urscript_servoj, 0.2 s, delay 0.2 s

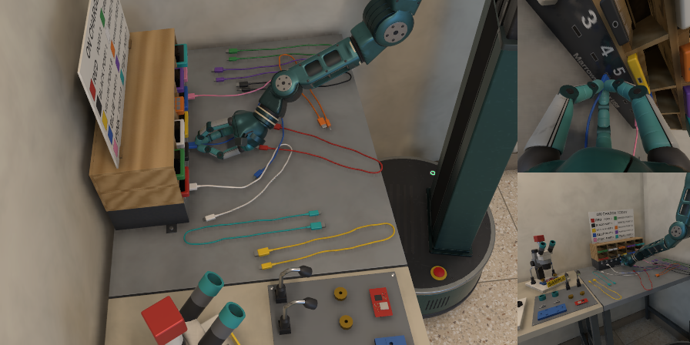R joints -22 9 59 62 -29 4, 567 213 42, 93 16 -32, 30 -83 46, 2, tips 0 -9 153, 8 4 152, -9 5 153. Torso joints 735. Base. Camera 245 1081 1058, 13 -61 -78, -99 -14 -6
servoj([-0.3772, 0.1546, 1.0318, 1.0764, -0.5035, 0.0713])
rq_move(251)
set_thumb([0.000, -0.009, 0.153])
set_index([0.008, 0.004, 0.152])
set_middle([-0.009, 0.005, 0.153])
set_torso([0.735])
set_base([0.000, 0.000, 0.0000])

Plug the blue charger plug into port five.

servoj([-0.3727, 0.1873, 0.9916, 1.1028, -0.4941, 0.0385])
rq_move(254)
set_thumb([0.000, -0.003, 0.151])
set_index([0.007, 0.004, 0.153])
set_middle([0.001, -0.001, 0.147])
set_base([0.000, 0.000, -0.0001])
